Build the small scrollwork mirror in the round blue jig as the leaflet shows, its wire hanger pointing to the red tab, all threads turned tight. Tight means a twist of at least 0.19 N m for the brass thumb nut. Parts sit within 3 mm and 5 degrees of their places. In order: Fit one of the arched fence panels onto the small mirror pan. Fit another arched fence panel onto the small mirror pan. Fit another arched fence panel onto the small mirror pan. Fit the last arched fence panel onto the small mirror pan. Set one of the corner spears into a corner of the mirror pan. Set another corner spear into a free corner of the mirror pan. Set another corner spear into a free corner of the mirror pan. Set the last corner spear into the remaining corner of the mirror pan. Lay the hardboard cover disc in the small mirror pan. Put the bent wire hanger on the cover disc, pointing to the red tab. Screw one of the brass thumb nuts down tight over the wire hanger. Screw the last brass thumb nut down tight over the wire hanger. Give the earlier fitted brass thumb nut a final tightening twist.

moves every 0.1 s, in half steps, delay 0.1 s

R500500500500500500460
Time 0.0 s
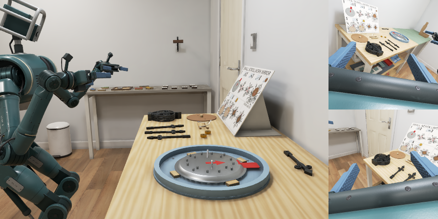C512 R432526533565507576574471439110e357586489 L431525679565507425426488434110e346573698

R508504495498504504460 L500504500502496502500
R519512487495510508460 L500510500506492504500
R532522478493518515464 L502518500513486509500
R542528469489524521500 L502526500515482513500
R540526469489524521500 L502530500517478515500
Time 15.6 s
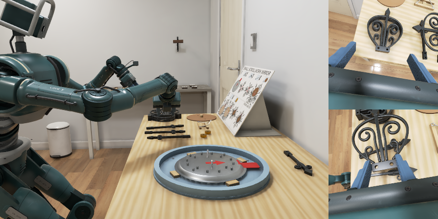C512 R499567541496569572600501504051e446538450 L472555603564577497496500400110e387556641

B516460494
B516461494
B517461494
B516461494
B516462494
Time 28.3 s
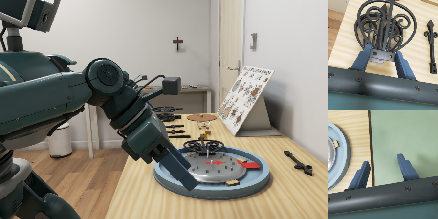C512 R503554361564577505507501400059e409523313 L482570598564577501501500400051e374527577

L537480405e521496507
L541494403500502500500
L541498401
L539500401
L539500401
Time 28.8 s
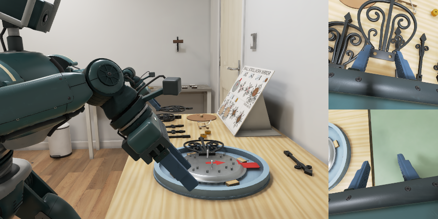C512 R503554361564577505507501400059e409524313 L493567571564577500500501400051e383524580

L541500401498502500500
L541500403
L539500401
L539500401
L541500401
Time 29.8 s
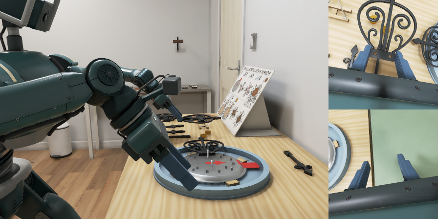C512 R503554361564577505507501400059e409524313 L515568516565576499498500400051e431521575

L539500401e600490443
L541500401500502500500
L541498401
L539500401
L539500399
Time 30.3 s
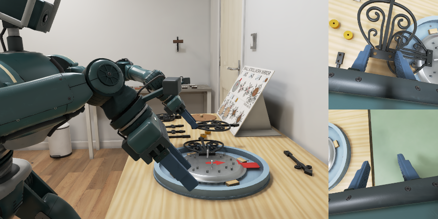C512 R503554361564577505507501400059e410524313 L525568489564577498497500400051e457520557

L539498401e568496413
L541498401e560496412
L539498403e550498412
L539500401e545504405
L539502403500502500500e537506403
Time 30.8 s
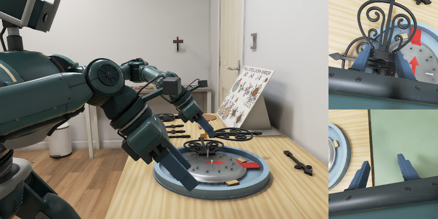C512 R503554361563577505507501400059e409524313 L536568462564577498497500400051e472520532

L541504401e529504402
L537508407e521508404
L529514430e513512425
L517522457e505514456
L509516483
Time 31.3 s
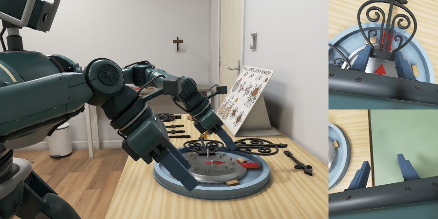C512 R503554361564577505507501400059e410524313 L544571440564577498497500400051e477522509

L504506498
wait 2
L500500500
hold
L500508500
L500520500500500498500
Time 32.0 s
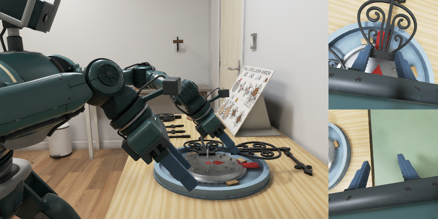C512 R503554361564577505507501400059e410524313 L545572440564577498496500400051e477523509

L500528500
L500528500
L500526500
L500522500
L500514500
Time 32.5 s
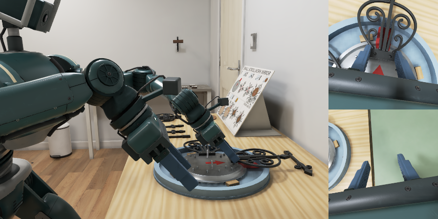C512 R503554361564577505507501400059e410524313 L545579440565576498496500400051e477527509

L500506500
hold
hold
L500502500498500500510
L500502500498500500508
L500502500500500500500
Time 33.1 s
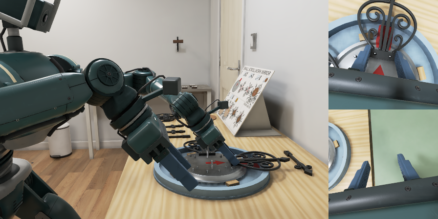C512 R503554361564577505507501400059e409524313 L545580440565576497496499400057e477527509

hold
hold
hold
L500474502
L498450506
L486442531
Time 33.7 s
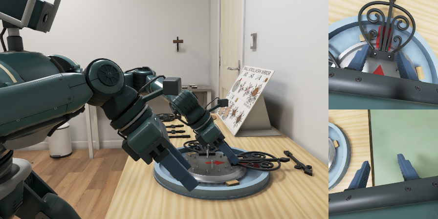C512 R503554361564577505507501400059e410524313 L545575441565576497496499400059e477525510

L472450560
L466468585
L461488595500498500505e473482598
Re500496498 L457498599
L455500601
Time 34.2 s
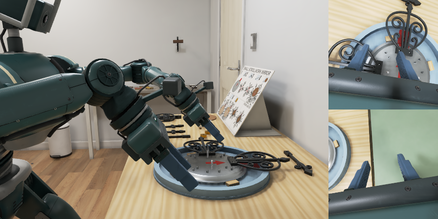C512 R503554361563577505507501400059e410524313 L535568463565576498497499400064e472519534

L457500601
L455504603
L457502601
L457502601502498502500
L457502599
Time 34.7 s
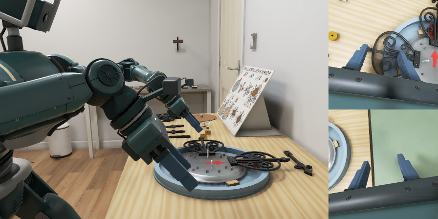C512 R503554361564577505507501400059e409523313 L524568490565576498498500400064e455520559

L455502599
L457500599
L457500599
L457500599
L457502599
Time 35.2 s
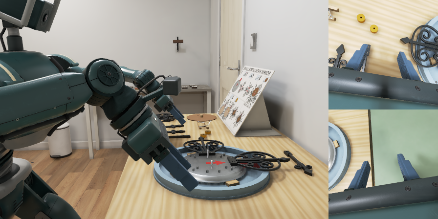C512 R503554361564577505507501400059e409523313 L512568518565576498498500400064e428521576

L457502599
L457500599500498502500
L457500599
L457500599e396508501
L457500599e401512495
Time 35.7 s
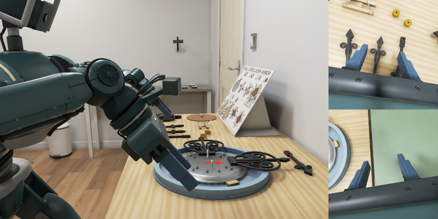C512 R503554361564577505507501400059e409524313 L500568545564576499499500400064e398523582

L457500599500498500500e411512490
L457500601e419508488
L457502601e429508485
L457502599
L457500599
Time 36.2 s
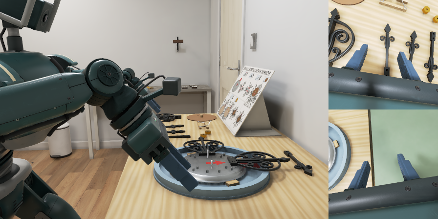C512 R503554361564577505507501400059e409524313 L488568573565576499499500400064e377525578

L457500599
L457500599e471512488
L457504599e475514490
L459510595e485512493
L469520570502498502500e494510496
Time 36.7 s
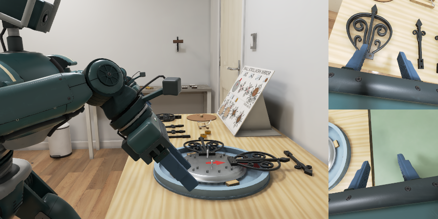C512 R503554361564577505507501400059e409524313 L476569600564576499499500400064e370528576

L481526543
L493518519
L498506506
hold
hold
L508512499
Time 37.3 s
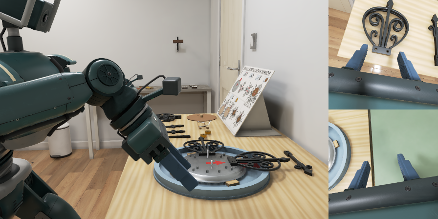C512 R503554361564577505507501400059e409524313 L474573606564577501500501400064e370529575

L516526499
L520538501
L520540501
L514536499
L506528500
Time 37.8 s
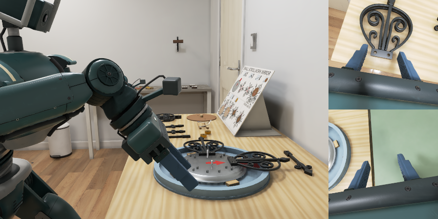C512 R503554361564577505507501400059e409524313 L478581606564577501500501400064e374528577

L502516500
L502506500
L500504500
hold
hold
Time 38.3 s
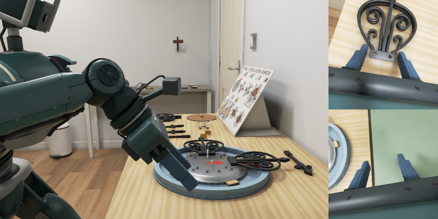C512 R503554361564577505507501400059e409524313 L479584606564577501500501400064e375528577

L500498500500500500460
L500500500500500500460
L500500500500500500460
L500500500500500500460
L500500500500500500490
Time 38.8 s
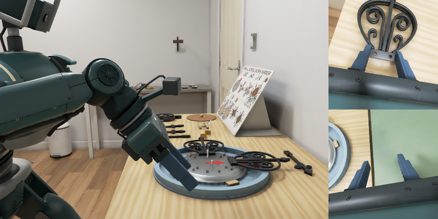C512 R503554361564577505507501400059e409524313 L479584606564577501500501400051e375528577

L500500500500500500490
L500500500500500500490
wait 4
L500476498
L503452490500502500500e492504497
L510434467500508500500
L518430443500516498500
L524450418500520500500
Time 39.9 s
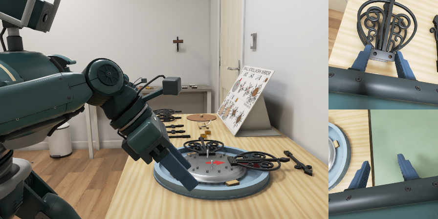C512 R503554361564577505507501400059e409523313 L480573601564577498496501400051e374528577

L527472402498524500500
L529488398498526500500e521500507
L531496396500528500500e525502508
L531500394500528500500e533498510
L529500394500526500500
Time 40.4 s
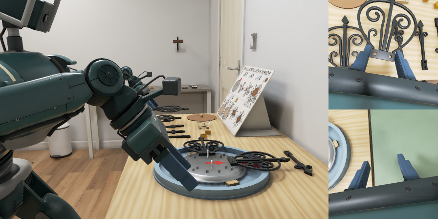C512 R503554361564577505507501400059e409524313 L488567574561577483473501404051e380527579

L529500396500526498500
L529500394500526498500
L529500396498526500500
L529498396498526500500
L529498394500528500500
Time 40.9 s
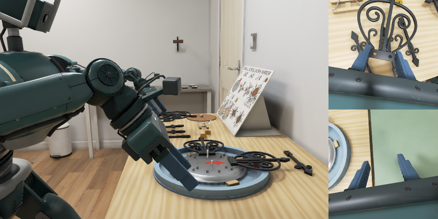C512 R503554361564577505507501400059e409524313 L496568545556577468450500413051e394524582

L527500396500528500500
L527500396500526500500
L527500396500526498500
L527500398500526498500e587488486
L527500398498526500500
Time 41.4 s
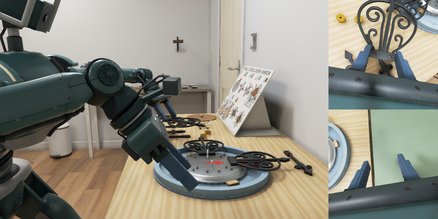C512 R503554361564577505507501400059e409523313 L503568516546577456430501429051e417521580

L527498398498526500500
L527498396500526500500e592488463
L527500396500526500500e591482457
L527498396500526498500
L527498398500526498500
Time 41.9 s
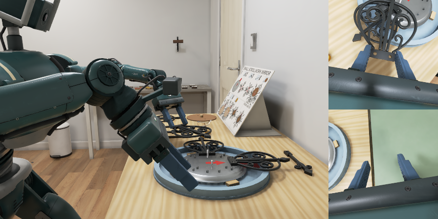C512 R503554361564577505507501400059e409524313 L510568487533577445414500449051e442518569

L527498400500526500500
L527500398500526500500
L525500398500526498500
L525498400498526498500
L527500398498526500500
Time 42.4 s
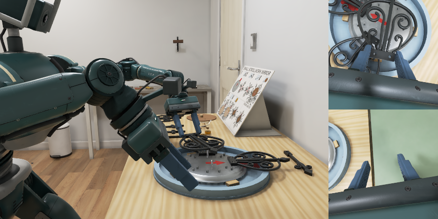C512 R503554361564577505507501400059e410524313 L517567459519577439404501472051e463520549

L527500398500526500500e556506408
L525500398500526498500
L527502400500524498500
L525510406500524500500
L519518430500518498500
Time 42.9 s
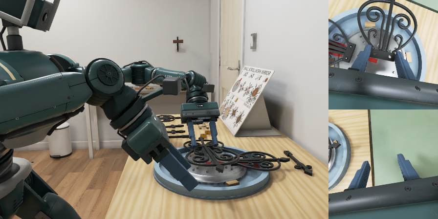C512 R503554361563577505507501400059e409523313 L524568431503577436400500496051e476524521

L511524457500510498500
L507516481
hold
hold
L500500502498500500500
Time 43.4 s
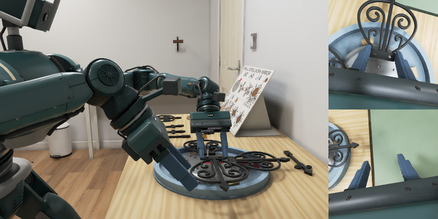C512 R503554361564577505507501400059e409523313 L526572422499577436400501503051e477526514

hold
hold
L500512500
L500528500
L500532500
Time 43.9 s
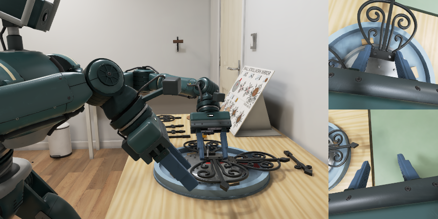C512 R503554361564577505507501400059e409523313 L526574423499577436400501503051e477528514

L500528500
L500524500
L500518500
L500510500
hold
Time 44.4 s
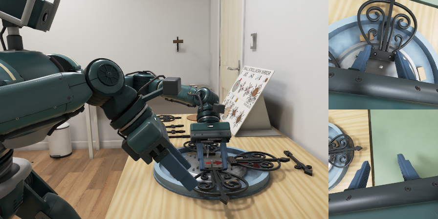C512 R503554361564577505507501400059e409523313 L526580423499577436400501503051e476531513

hold
L500502500502500502510
L500502500502500502508
L500500500500500500500
hold
